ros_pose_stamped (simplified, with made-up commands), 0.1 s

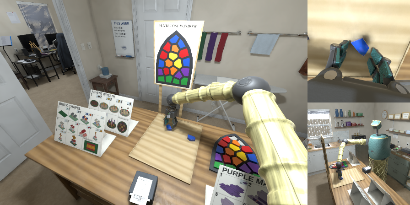R 902 -138 916, 0 0 -100, 66 76 0, 65. Base. Head 0 33. Camera 139 -1 1627, 83 0 -55, 0 -100 0
pose: {position: {x: 0.9018, y: -0.1376, z: 0.9160}, orientation: {x: 0.350, y: 0.937, z: -0.002, w: 0.001}}
gripper: {position: 0.0649}
base: {forward: 0.0000, left: 0.0000, turn_left: 0.000}
head: {pan: -0.003, tilt: 0.584}

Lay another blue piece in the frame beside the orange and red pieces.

pose: {position: {x: 0.9005, y: -0.1379, z: 0.9112}, orientation: {x: 0.350, y: 0.937, z: -0.002, w: 0.001}}
base: {forward: 0.0000, left: 0.0002, turn_left: 0.000}
head: {pan: -0.001, tilt: 0.584}
